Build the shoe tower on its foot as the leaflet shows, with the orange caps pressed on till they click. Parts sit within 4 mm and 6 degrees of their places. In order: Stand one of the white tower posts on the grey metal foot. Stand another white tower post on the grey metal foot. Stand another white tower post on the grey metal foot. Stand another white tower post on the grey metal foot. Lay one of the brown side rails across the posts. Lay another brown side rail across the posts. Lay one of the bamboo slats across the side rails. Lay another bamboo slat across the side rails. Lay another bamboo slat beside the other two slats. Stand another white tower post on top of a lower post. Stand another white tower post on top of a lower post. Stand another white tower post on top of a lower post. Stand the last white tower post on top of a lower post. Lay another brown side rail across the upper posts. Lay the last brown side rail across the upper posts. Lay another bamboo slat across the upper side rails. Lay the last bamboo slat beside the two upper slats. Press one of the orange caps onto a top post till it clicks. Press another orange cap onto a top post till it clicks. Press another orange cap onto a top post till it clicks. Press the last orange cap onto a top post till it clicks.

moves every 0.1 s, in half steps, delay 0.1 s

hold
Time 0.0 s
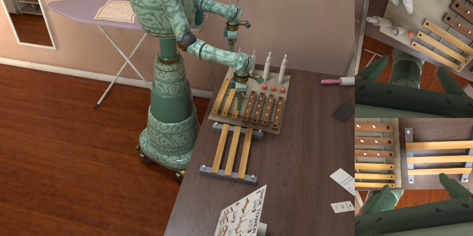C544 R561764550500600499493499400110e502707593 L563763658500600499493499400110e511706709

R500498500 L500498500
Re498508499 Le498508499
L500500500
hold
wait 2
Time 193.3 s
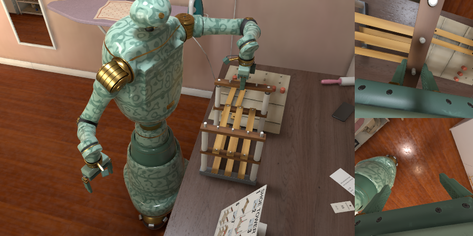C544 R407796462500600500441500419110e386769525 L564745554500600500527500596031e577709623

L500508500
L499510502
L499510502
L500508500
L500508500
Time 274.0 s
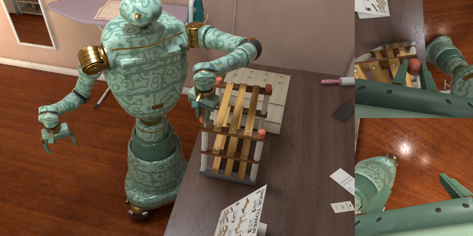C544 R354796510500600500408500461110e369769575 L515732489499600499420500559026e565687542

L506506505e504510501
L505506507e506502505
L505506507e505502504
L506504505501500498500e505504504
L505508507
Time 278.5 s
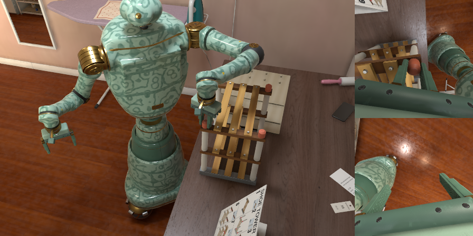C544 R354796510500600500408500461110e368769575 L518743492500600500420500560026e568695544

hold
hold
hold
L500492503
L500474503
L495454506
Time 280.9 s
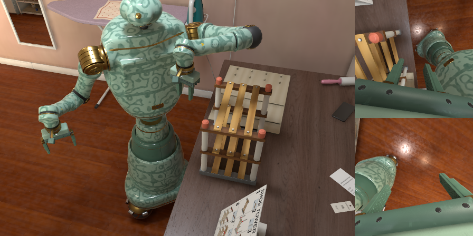C544 R354796510500600500408500461110e368769575 L498724514499600500420499559044e564675546

done
